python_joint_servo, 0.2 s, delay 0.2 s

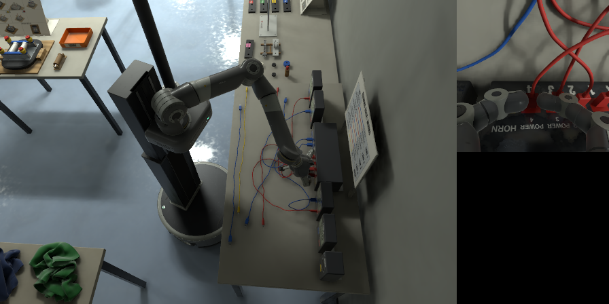R joints -61 91 -63 103 -34 -72 29, 659 176 55, 36 25 -90, -41 91 8, 9, tips 0 -18 158, 30 127 155, 0 15 161, -30 124 157. Torso joints 921. Base. Camera 731 -588 1507, -30 42 -86, 89 45 -8
arm.servo_j([-1.062, 1.582, -1.091, 1.793, -0.586, -1.253, 0.502])
arm.gripper.move(0.009)
arm.move_thumb(0.000, -0.018, 0.158)
arm.move_index(0.030, 0.127, 0.155)
arm.move_middle(0.000, 0.015, 0.161)
arm.move_ring(-0.030, 0.124, 0.157)
torso.move(0.921)
base.move(0.000, 0.000, 0.000)

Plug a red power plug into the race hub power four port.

arm.servo_j([-1.082, 1.549, -1.095, 1.854, -0.589, -1.267, 0.487])
arm.gripper.move(0.018)
arm.move_thumb(0.000, -0.023, 0.158)
arm.move_index(0.030, 0.126, 0.155)
arm.move_middle(0.000, 0.020, 0.161)
arm.move_ring(-0.030, 0.123, 0.159)
